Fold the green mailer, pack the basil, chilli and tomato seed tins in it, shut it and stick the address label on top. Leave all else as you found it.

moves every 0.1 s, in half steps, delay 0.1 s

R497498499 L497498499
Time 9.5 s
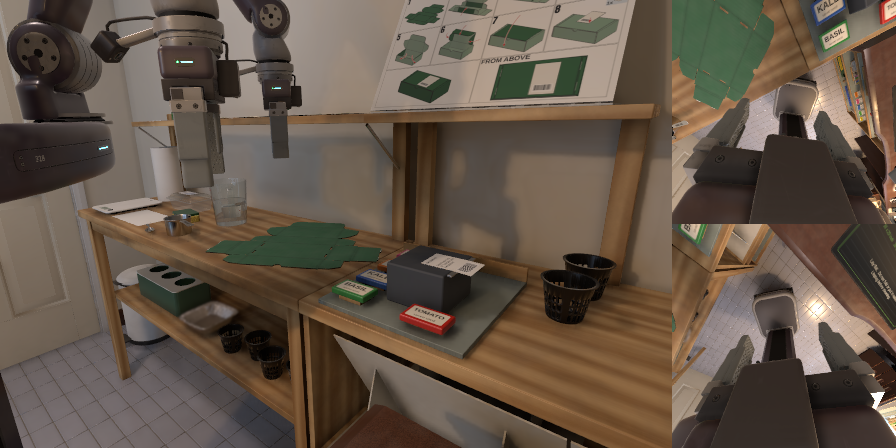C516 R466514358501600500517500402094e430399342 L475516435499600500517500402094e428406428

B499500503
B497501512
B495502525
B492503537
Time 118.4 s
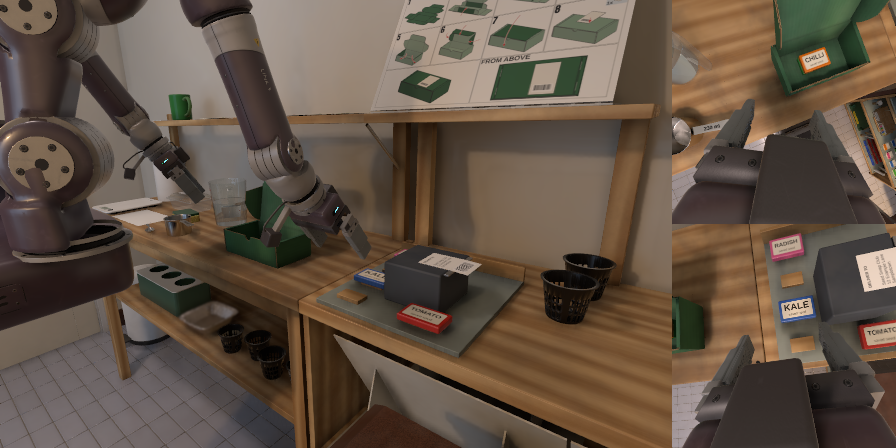C516 R507556415542576550576501435094e456449378 L414545488552583517531500405080e357444442

R580508397504502495500
R579508400503502494500
R568506410503502494500
R552504428504502495500
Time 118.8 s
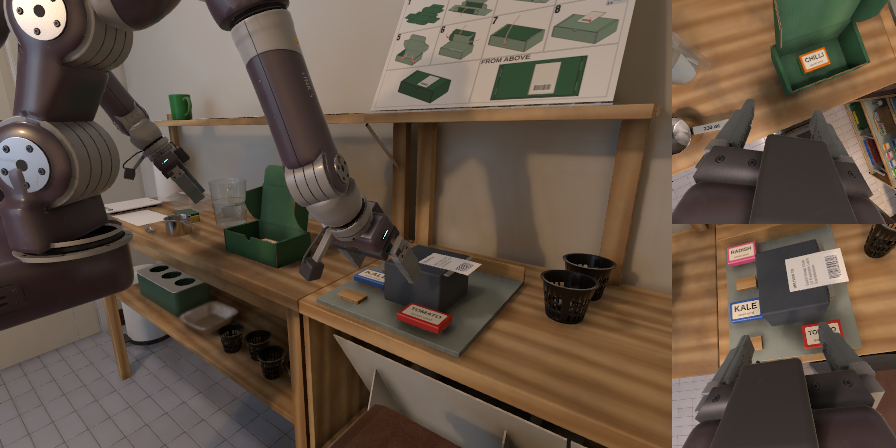C516 R525558393544572553576501436094e468454363 L414545487552583517531500405080e357444442

R534502453
R514500479499502498500
hold
hold
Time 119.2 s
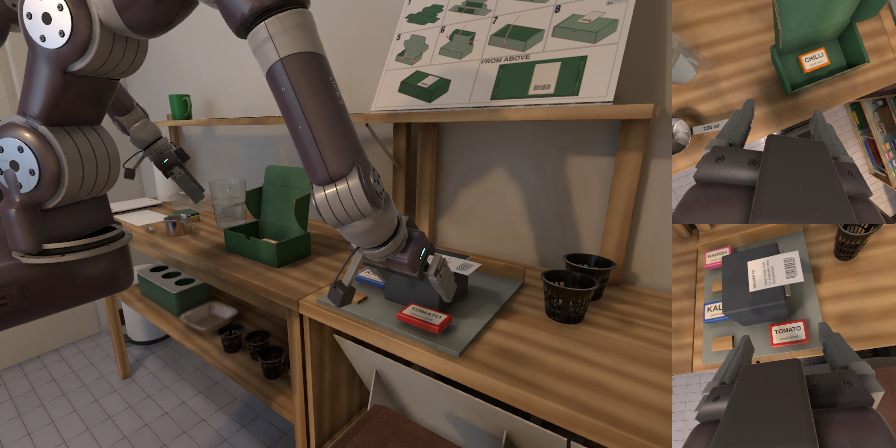C516 R533559382545571554576501435094e473458356 L414545487552584517532500405080e357444442

hold
hold
hold
R496498502
hold
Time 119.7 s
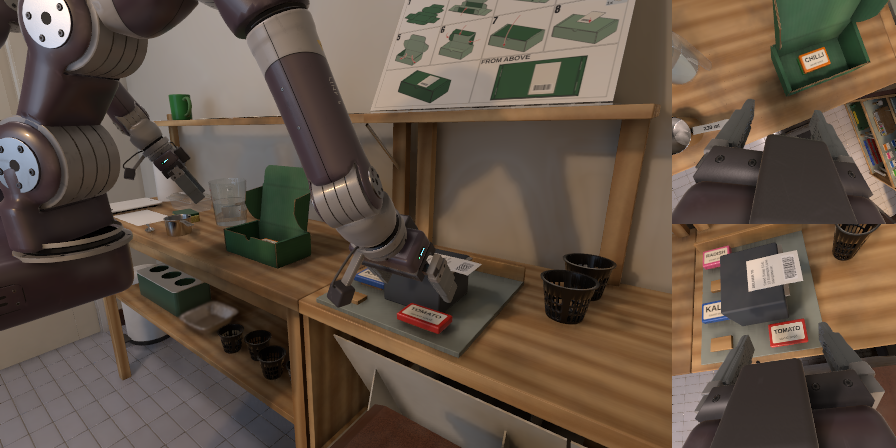C516 R533559382546571554576500435094e473458356 L414545487552584517532500405080e357444442

hold
hold
R508518511e506524508
R520540521e520542512
R522550525500498500500e533548512
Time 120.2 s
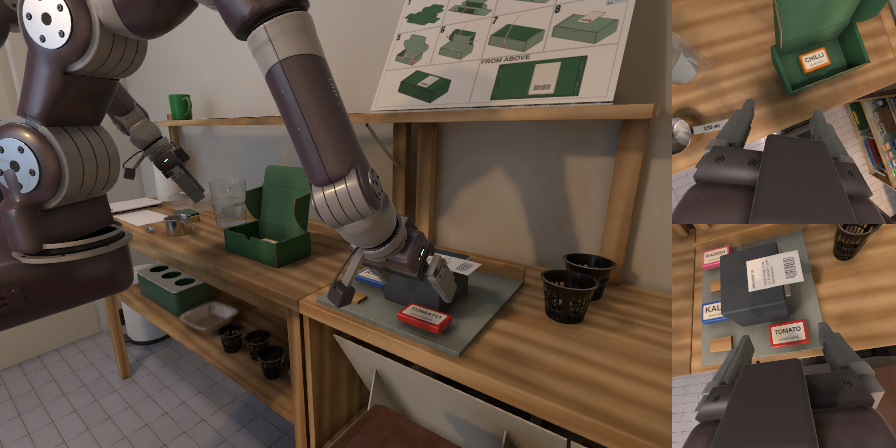C516 R533561383546571554576500435094e473460357 L414545487552584517532500405080e357444442

R521550523
R514548518
R507542514
R503522505
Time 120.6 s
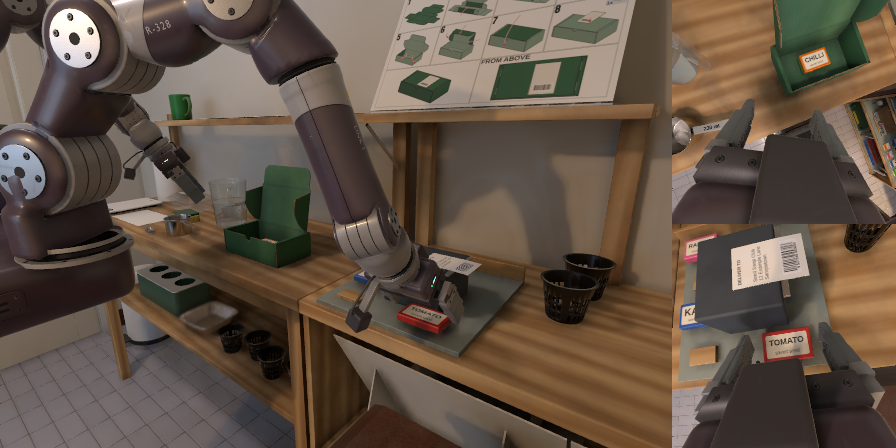C516 R538572388545571554577501436094e480470359 L414545487552584517532500405080e356444442

R498506501
hold
hold
R498498501500500500476
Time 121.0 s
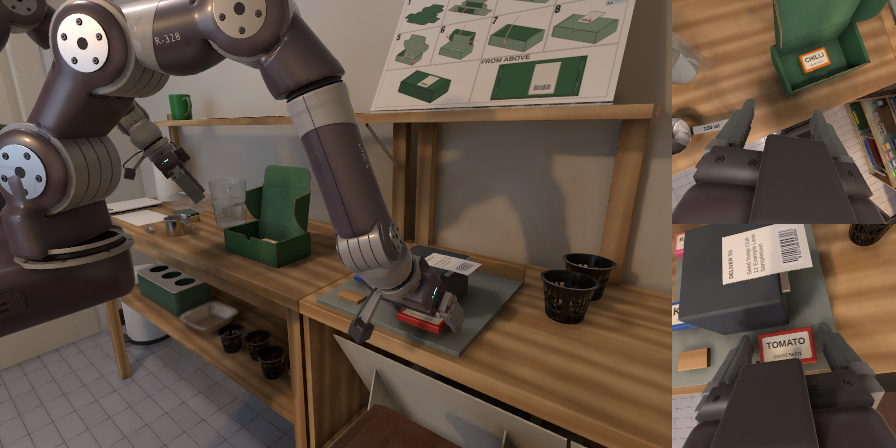C516 R539575389545571554577500436094e481473360 L414545487552584517532500405080e356444442

hold
hold
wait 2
R497498499500500500495
R497492499
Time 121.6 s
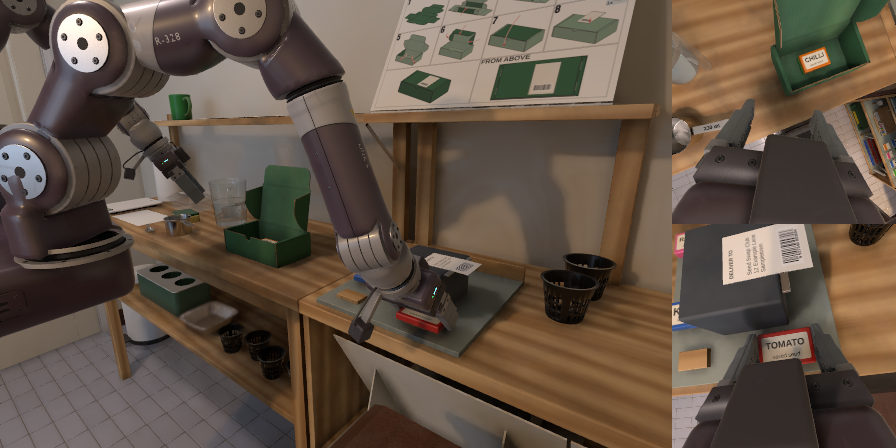C516 R539575389545571554577500436074e482473360 L414545487552584517532500405080e356444442

R496472497
R497448499
R503428523
R508416554
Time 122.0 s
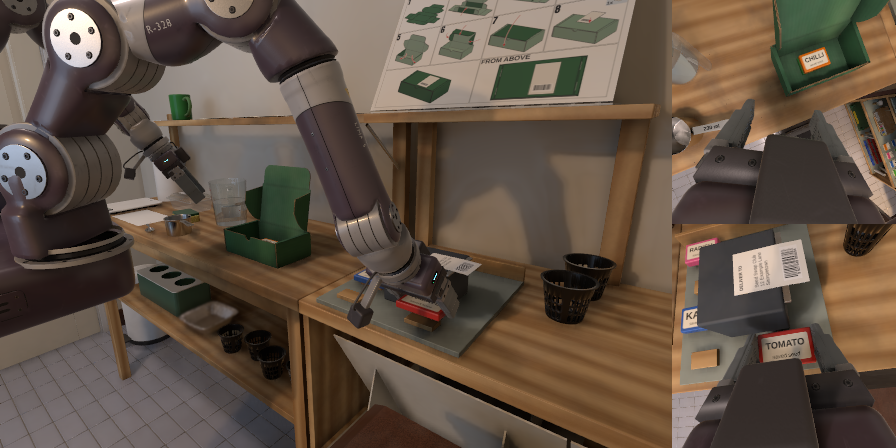C516 R539568389546571554576500435074e479468360 L414545487552584517532500405080e356444442

R498422587
R485432609501500497500
R449456615
R410484599
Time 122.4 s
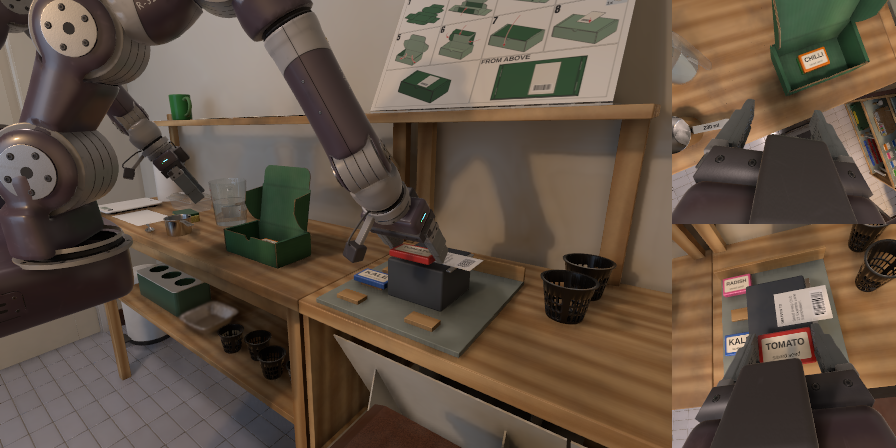C516 R538554404546571553576499435074e471456371 L414545487552584517532500405080e356444442

R392496583
R388500579
R385502578
R384502581501500502500
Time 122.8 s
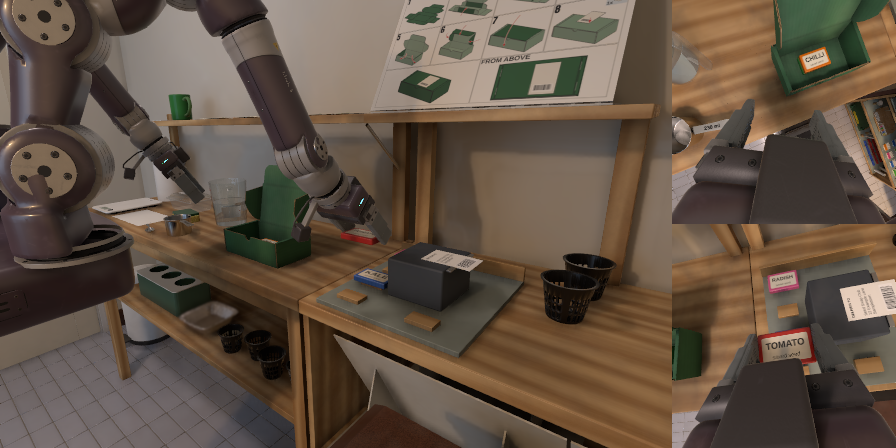C516 R514552427547570554576499435074e458452381 L414545487552584517532500405080e356444442

R389502581
R388502579
R386502580500498500500
R387502582
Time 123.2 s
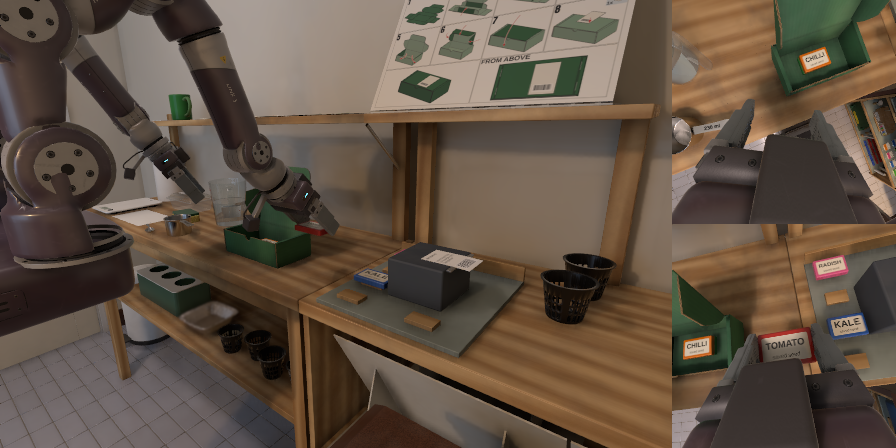C516 R490552445547570553575500434074e442451390 L414545488552584517532500405080e356444442

R391504586
R395506589
R399508591
R408508587
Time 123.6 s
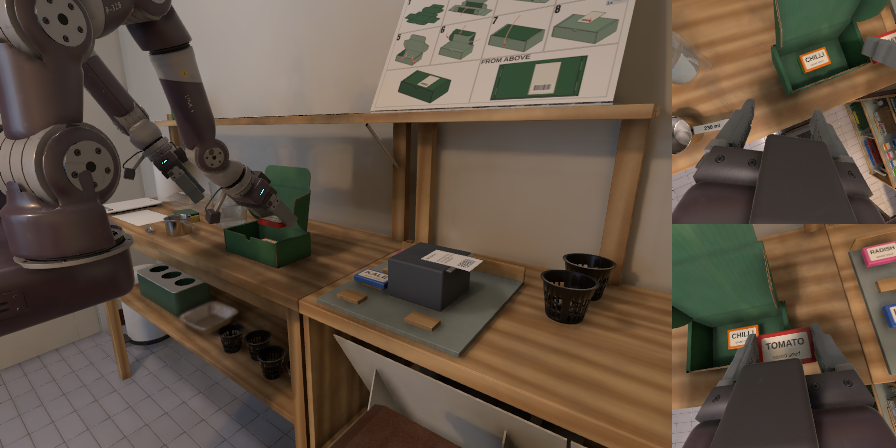C516 R467554464547570553575499434074e431451401 L414545488552584517532500405080e356444442

R421508573
R440506554
R468502530
hold
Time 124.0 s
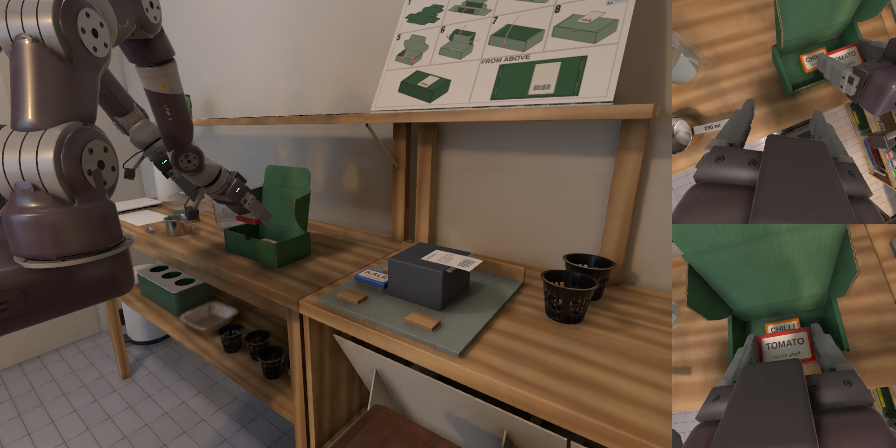C516 R452556478547571553575500434074e422454413 L414545488552584517532500405080e356444442

R499498498
hold
R502502499
R513518516
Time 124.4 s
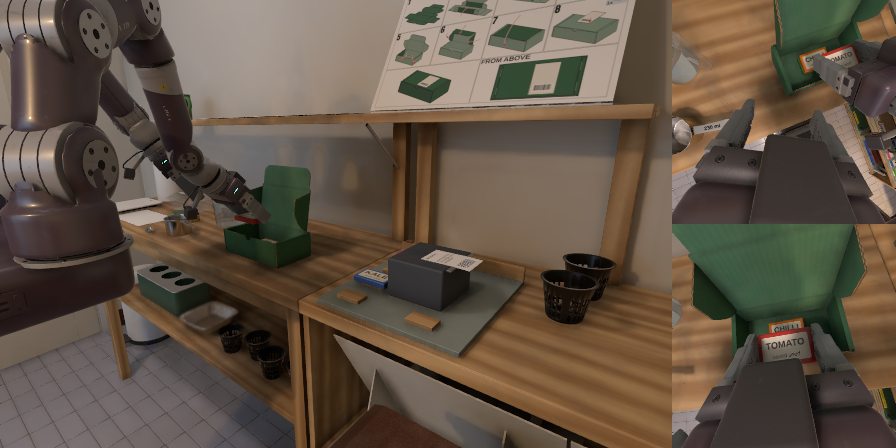C516 R452555479546571554576500435074e421455413 L414545488552584517532500405080e356444442

R525536530
R530546536
R527548531
R516546518
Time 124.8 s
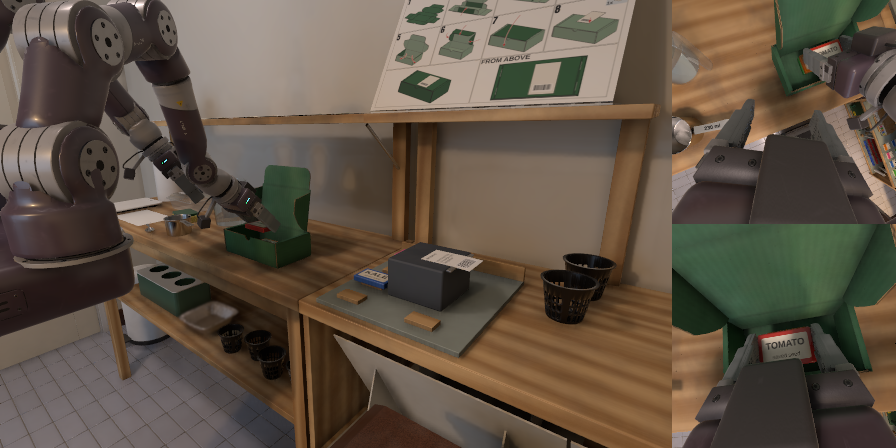C516 R457564485546571553576500435074e424461420 L414545488552584517532500405080e356444442

R508540507
R503522501
R499506498
hold
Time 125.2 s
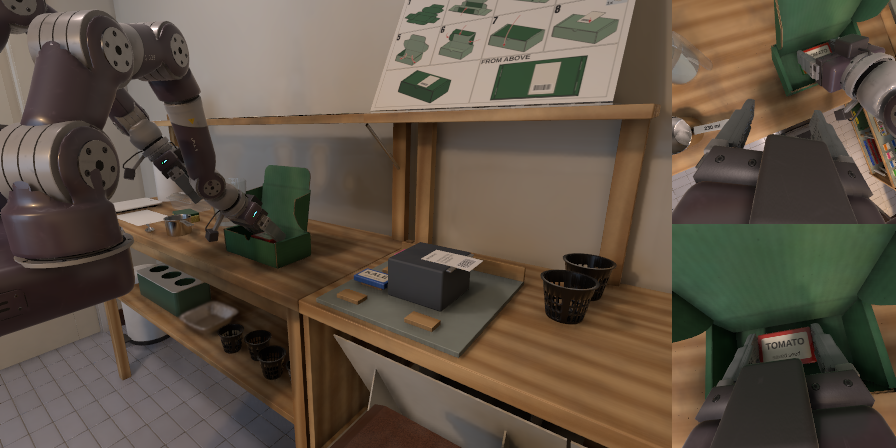C516 R459571487546571553576500435074e426469424 L414545488552584517532500405080e356444442

hold
hold
hold
R501498497
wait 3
R500498496500500500512 L499498498500500500480
hold
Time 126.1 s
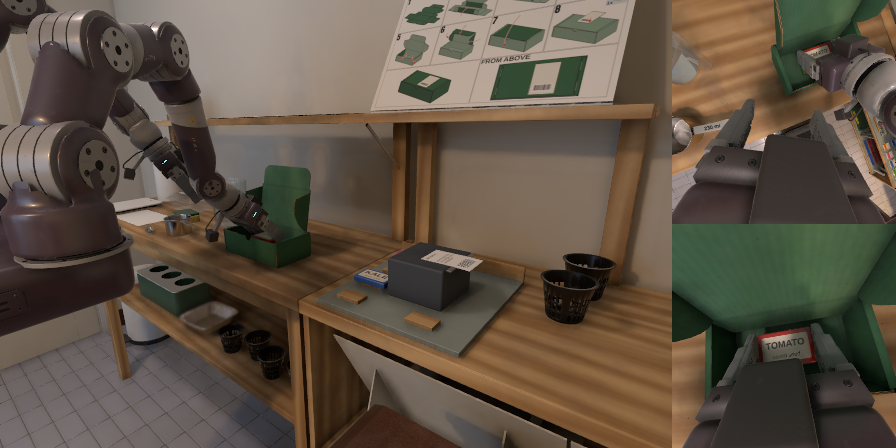C516 R459571487546571554576500435074e427469424 L414545488552584517532500405080e356444442

hold
R499498498
R498480496
R494448489
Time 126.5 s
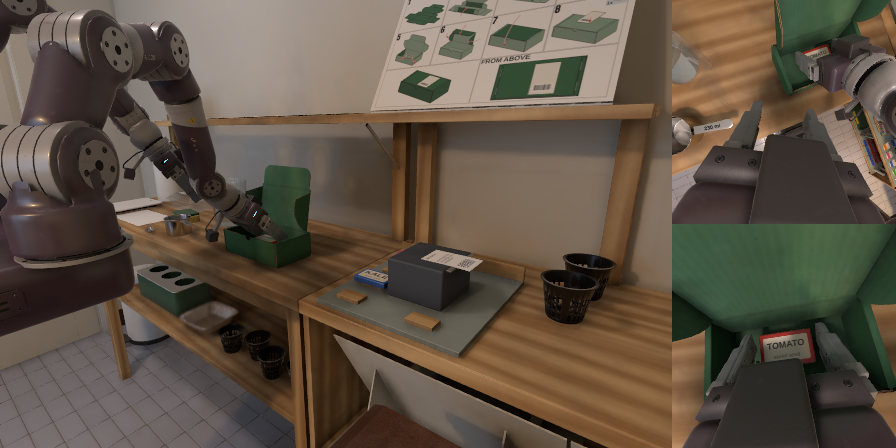C516 R459571487546571554576500435086e427469424 L414545488552584517532500405060e356444442

R487422475
R480412457501498497500
R480414454499484485500
R492424463496462466500
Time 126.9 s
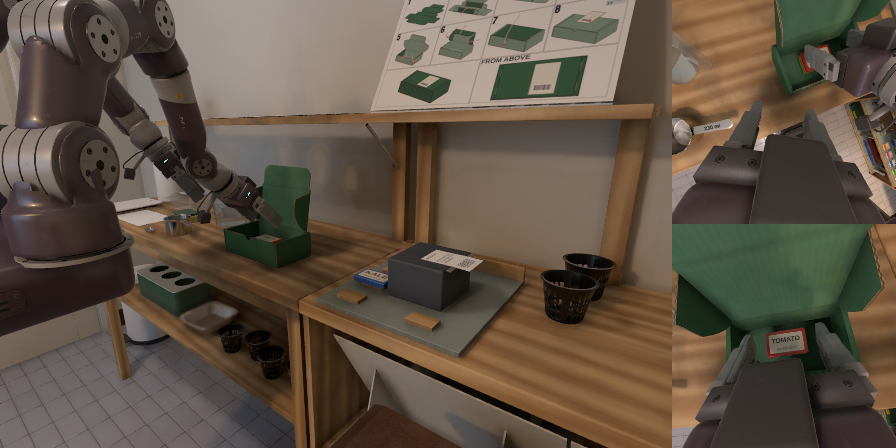C516 R456556482546570555576500435086e424457415 L414545488552584517532499405060e356444442

R502436478493446452500
R508448489493440447500
R508454494494438445500 L508504503501512502500
R506454495494438445500 L520512512502532504500
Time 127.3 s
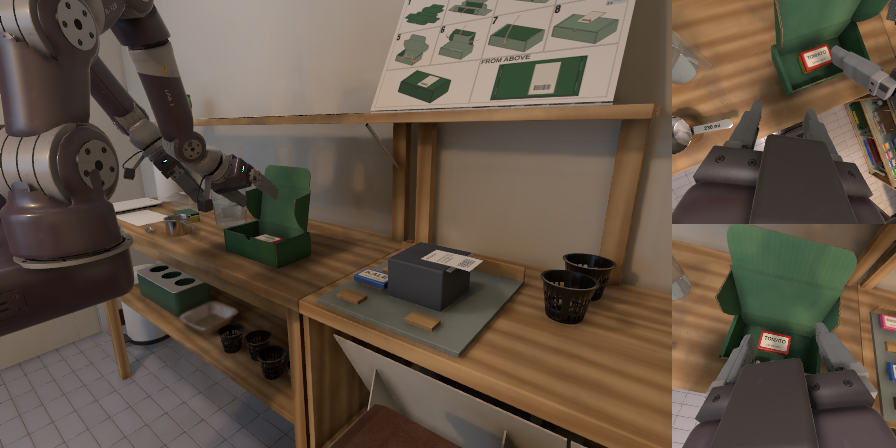C516 R456542477544558568590471467086e424449403 L414545488552584517532499405060e356444442

R504456495495440446500 L529522521503552505500
R504456495495440446500 L534530527502566508500
R503456496495438446500 L538532530502572508500
R502458495496438448500 L536532531502572508500
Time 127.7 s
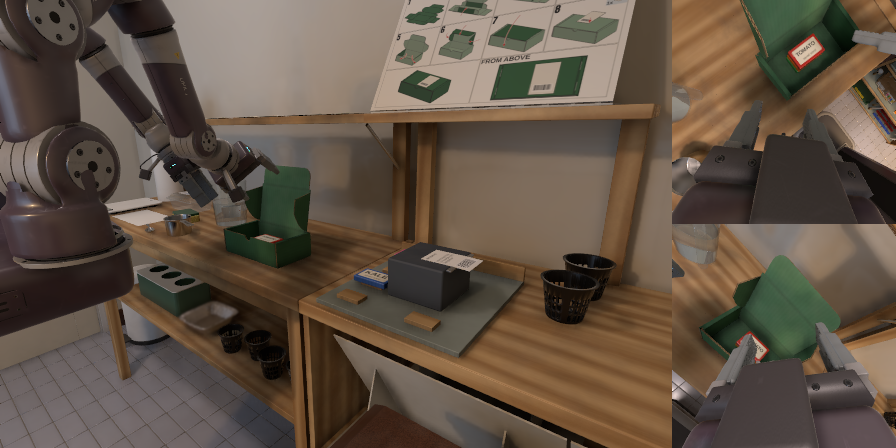C516 R456534476533547582578438504086e428446395 L419549491552585502503501400060e364448455

R508450507500446448500 L536532531504572507500
R518438534511460447500e509496491 L539536527503568505500e560554572
R521436552519474454500e512510510 L541540517502552504500
R518446556522488468500e512514523 L540542504501526502500
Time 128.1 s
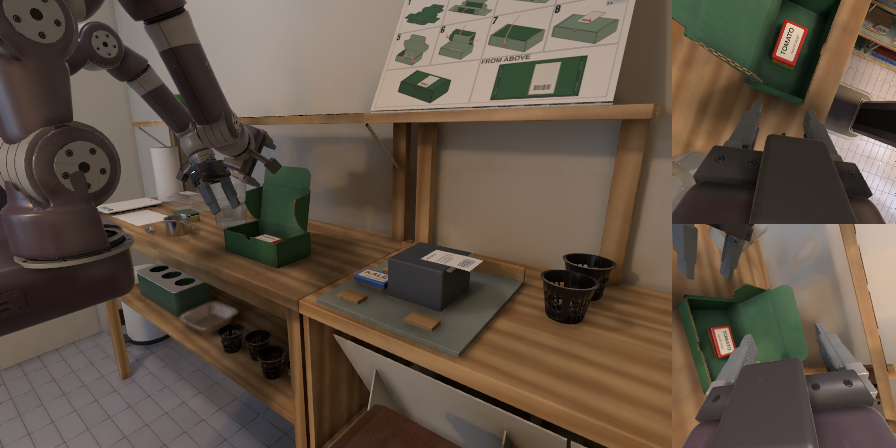C516 R459521478513537592534411531086e431444390 L428558499538589474444500417060e376460472

R512462541518498484500e509512522 L531530495
R505478518
L502498495
hold
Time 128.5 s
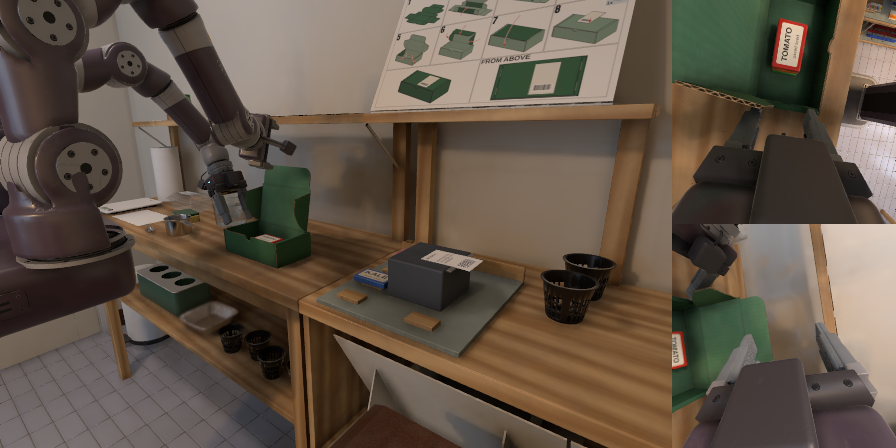C516 R462513488512524596518404522086e433446393 L435564499534589470434499424060e383467476

hold
hold
hold
R499500498 L498496496
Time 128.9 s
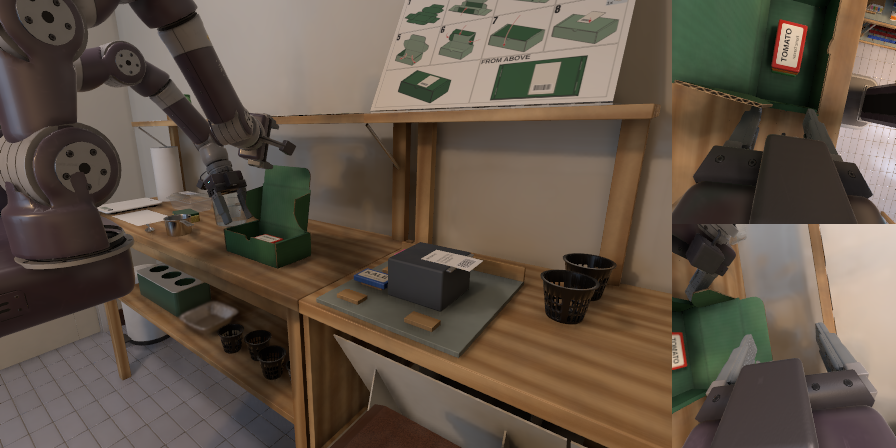C516 R462513487513524596518404521086e433446394 L435564499534589470435500424060e383466475

R499500498502500499500
hold
hold
hold
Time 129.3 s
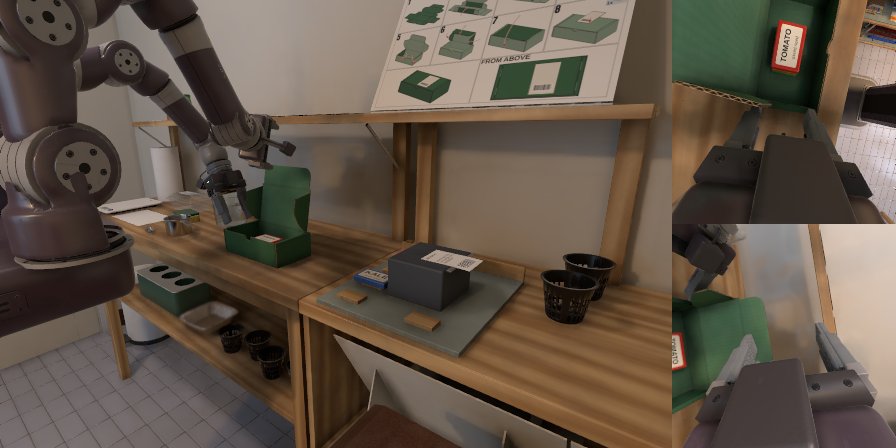C516 R462514488513523596518404521086e433446394 L434564499535589470435500424060e382466475

R511500512500500500460 L497504499
R526502527502500499460 L496508497
R535502536504500498460 L497512499
R536502538504500498487 L499512498
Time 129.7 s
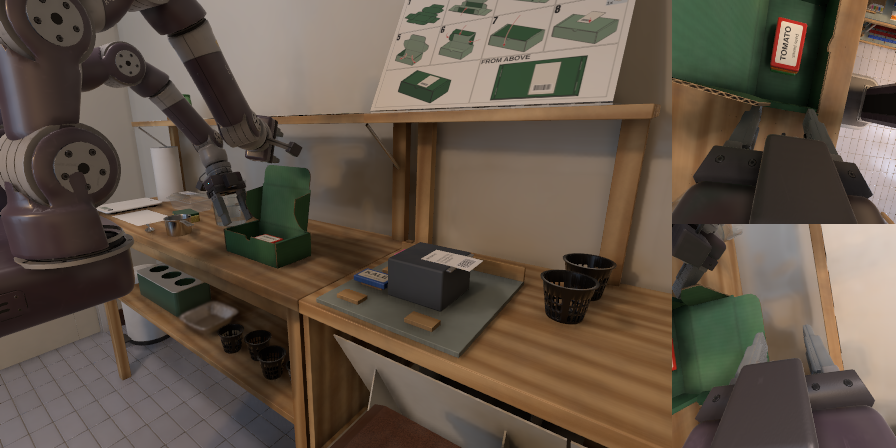C516 R466514492513522597517404520046e435448397 L434565499535589470435500424060e383467475

R536506538503500496500 L499512498
R532510535 L498512496
R522524525
R510536511
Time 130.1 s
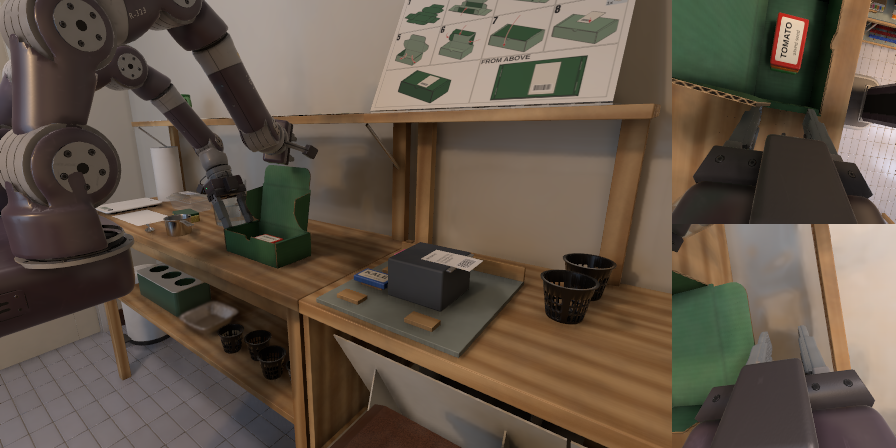C516 R472516499513521597516403519040e441453403 L434567499535589470435500424060e383468476

R494526489
R480510474
R473508465
R470510464 L499506498
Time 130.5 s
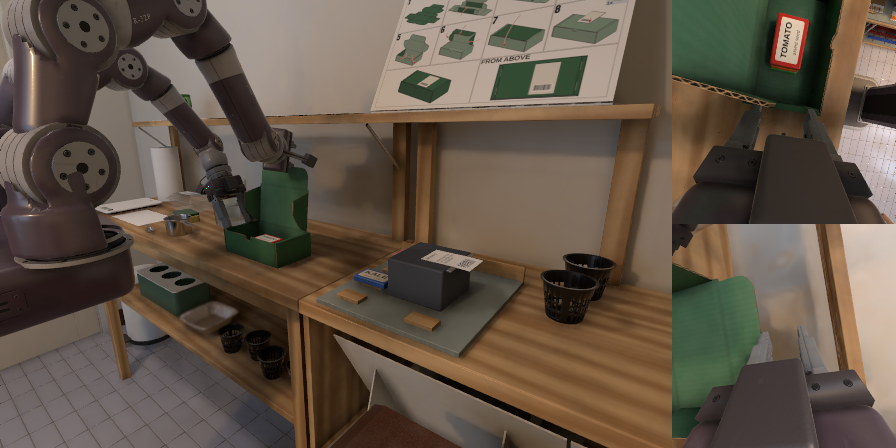C516 R471520498513519597515403517039e442455405 L434567499535589470435499424060e383468476

R473512465
R474514468
R479524473
R482536478
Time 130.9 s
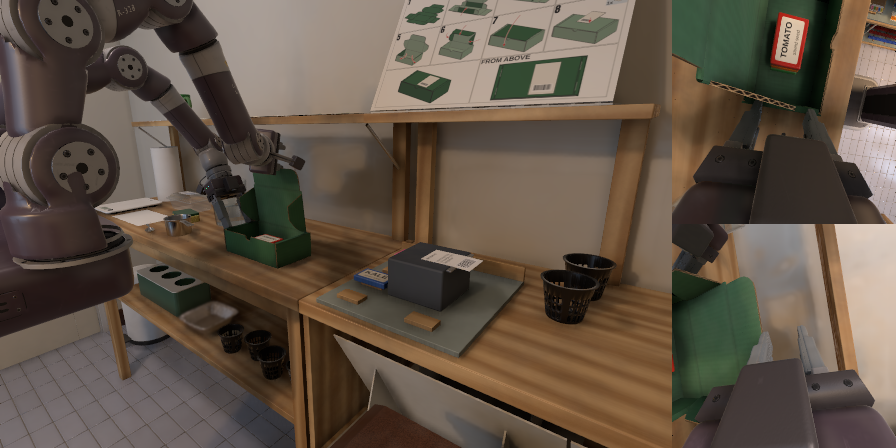C516 R465520491513519597515403517038e438453401 L434568499535589470435499424060e383469477

R484546479
R485556481492500506500
R489560483484500513500
R492542489478500518500
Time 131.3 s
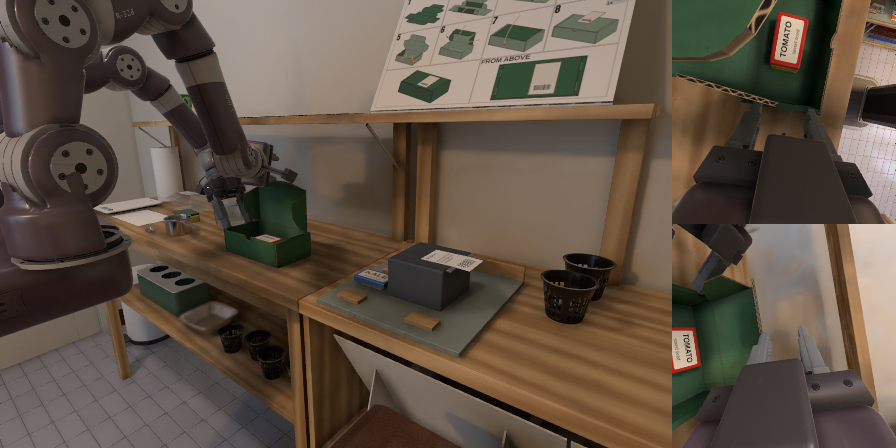C516 R462528487513522597518404520039e438455402 L434568499535589470435499424060e383469477

R495534494468498526500
R501530502462498531500
R507530510459500533500
R509532513459500533500
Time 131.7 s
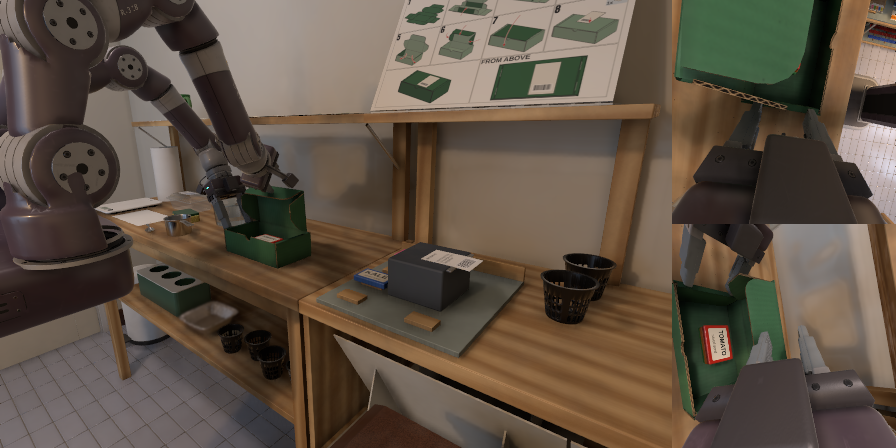C516 R462535486505545589536416541040e439452402 L434568498535589470435499424060e383469477

R509528513460500532500
R511520512464502530500
R508512507478502518500
hold
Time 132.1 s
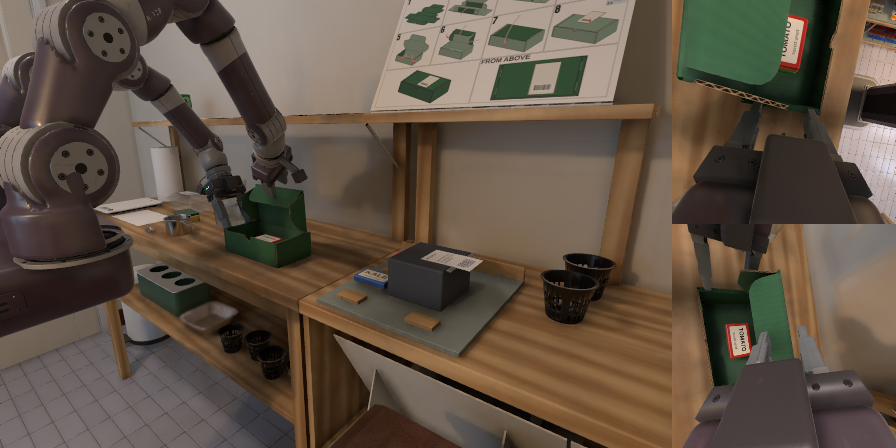C516 R464540489492568573552440561040e443450407 L434568499535589470435499424060e383469477

R499502498498500501500
hold
hold
R494506497486500512500
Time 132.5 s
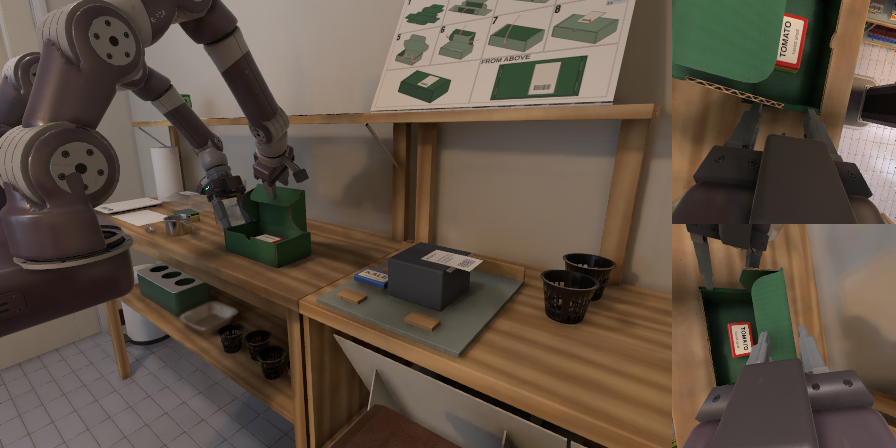C516 R464540489492569572553442562040e444450408 L434568499535589470435499424060e383469477

R489510492473500526500
R485512485469500527500
R482514478472500524500
R476518472481500515500
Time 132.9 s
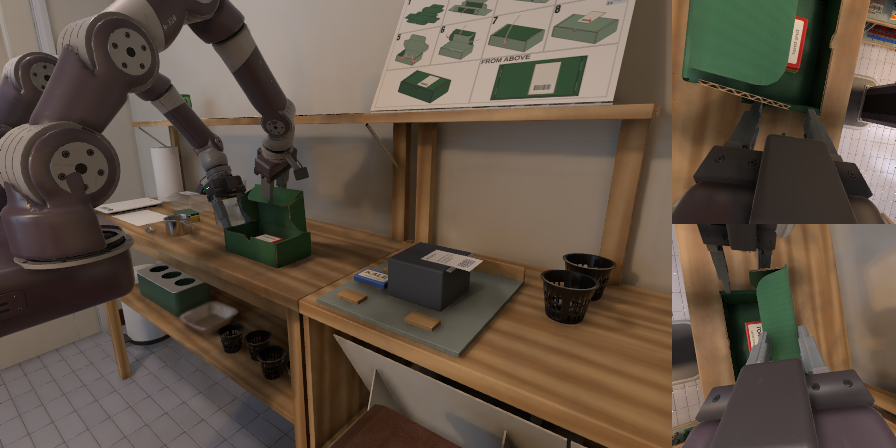C516 R462542487480579558561463570040e446450410 L434568499535589470435499424060e383469477

R475526470
R475530474504498500500
R479534477511498494500
R480542479512500489500
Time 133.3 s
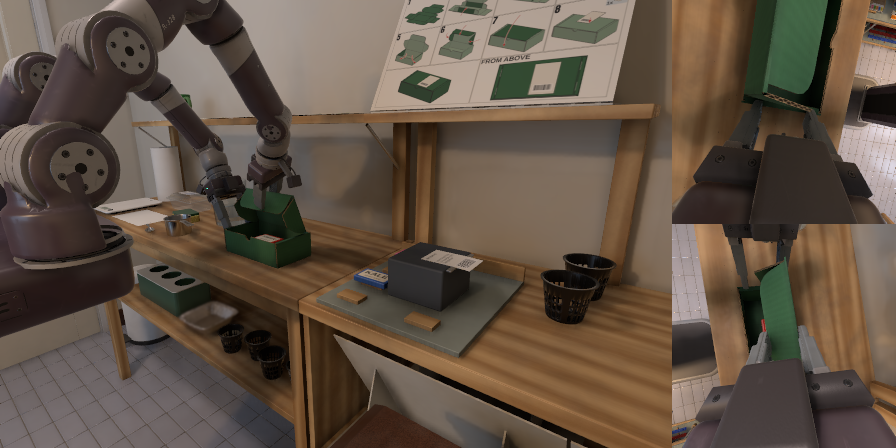C516 R457547481478579557562467571041e446450410 L434568499535589470435499424060e383469477

R482546482517500484500
R481542481520498483500
R477548474515498485500
R478548475494500501500
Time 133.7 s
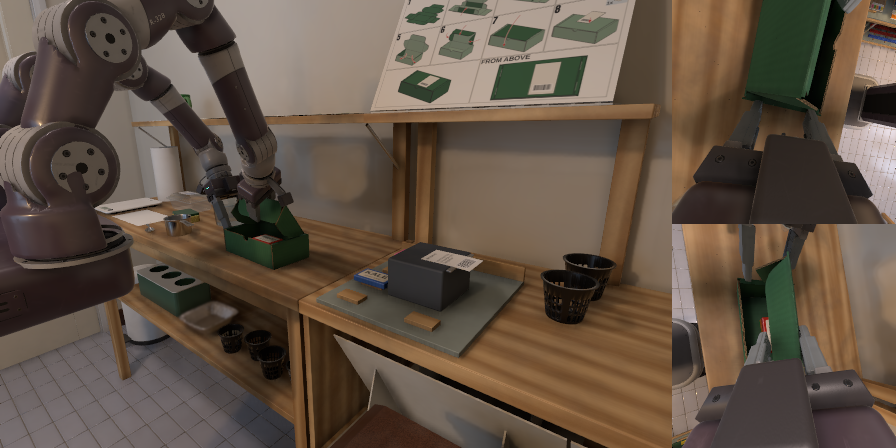C516 R455552479487572569556448564044e444452409 L434568499535589470435499424060e383469477

R475554474472498519500
R475552474465498527500
R480532479468500526500
R484538483476500519500
